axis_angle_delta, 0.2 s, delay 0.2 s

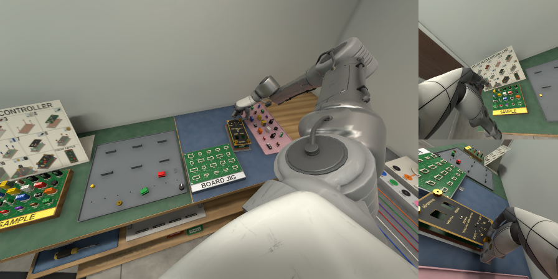R 522 -614 58, -1 0 -100, 67 74 -1, 5, tips 17 35 122, 19 65 124, 7 48 68, -11 46 60. L 579 344 418, 0 0 -100, -100 0 0, 104, tips 9 10 133, 25 -112 135, 6 -113 135, -11 -113 131. Base. Head -39 48. Camera 116 -51 646, 51 -42 -75, -63 -77 0

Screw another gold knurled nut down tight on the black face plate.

right position: -0.2 0.0 0.0; rotation: 0.00 -0.01 -1.00 48.9; gripper: 0.0; thumb: 0.1 1.0 -0.4; index: 0.1 -1.1 -0.5; middle: 0.0 0.0 0.1; ring: 0.0 -0.1 0.0
left position: 0.0 0.0 0.0
base: 0.0 0.0 0.0
head: 0.1 0.0
